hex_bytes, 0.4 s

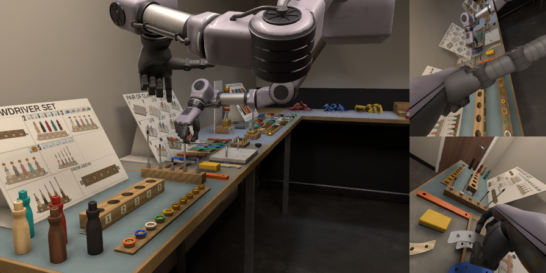R -59 261 1305, 0 100 -1, -60 0 -80, 10, tips 15 28 109, 22 61 110, 5 45 64, -12 43 57, -28 40 52. L -93 74 820, 3 98 -17, 14 -17 -98, 76, tips 122 -1 32, 30 -143 97, 5 -40 64, -11 -38 59, -27 -36 55. Base. Camera 1196, 0 18 98, 100 0 0

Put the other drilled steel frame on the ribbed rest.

73BB288E4800800800FFF800800800800800800800800800800800800800800800800800800800800800373800800800800800800800800800800800800800800800800800800
